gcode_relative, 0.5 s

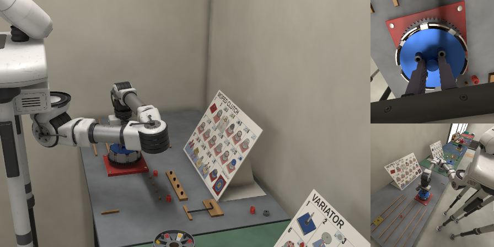R 505 159 93, 1 1 -100, 100 0 1, 21. Base. Camera 229 -1472 903, 28 87 -40, 95 -30 3

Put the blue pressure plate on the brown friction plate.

G91 G1 X-0.3 Y-0.1 Z-7.3 A0.0 B0.0 C0.0 S16.2
